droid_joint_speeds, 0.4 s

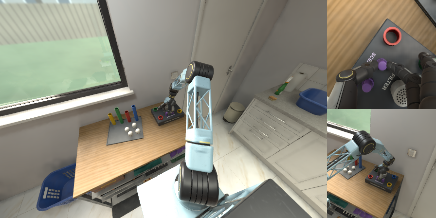R joints 35 56 17 84 0 56 -55, 734 -222 106, -12 31 -94, 85 52 7, 16, tips 0 -19 175, 30 98 175, 0 20 177, -30 98 175. Torso joints 583. Base. Camera 14 167 939, 65 -31 -69, -43 -90 0

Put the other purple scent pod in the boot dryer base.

[0.00, 0.02, 0.00, -0.01, 0.00, -0.01, 0.00, 0.99, 0.000, 0.000, 0.000, 0.000, 0.000, 0.000, 0.000, 0.000, 0.000, 0.000, 0.000, 0.000, 0.000, 0.000, 0.000, 0.000]
